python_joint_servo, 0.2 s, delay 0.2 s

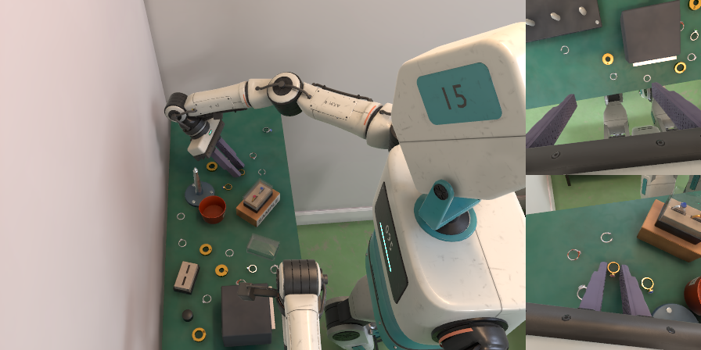R joints 81 41 -109 34 -66 106 10, 426 -443 17, -56 19 -81, 32 95 0, 22. L joints 104 34 -89 126 -75 90 -89, 320 100 182, 0 0 -100, 0 -100 0, 128. Torso joints 342. Base. Camera 391 417 1145, -3 -59 -80, -100 4 0
right.servo_j([1.411, 0.713, -1.910, 0.592, -1.154, 1.848, 0.171])
right.gripper.move(0.022)
left.servo_j([1.820, 0.599, -1.554, 2.193, -1.311, 1.579, -1.545])
left.gripper.move(0.128)
torso.move(0.342)
base.move(0.000, 0.000, 0.000)

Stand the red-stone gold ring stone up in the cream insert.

right.servo_j([1.408, 0.698, -1.911, 0.563, -1.156, 1.858, 0.154])
right.gripper.move(0.018)
left.servo_j([1.821, 0.599, -1.553, 2.192, -1.310, 1.580, -1.546])
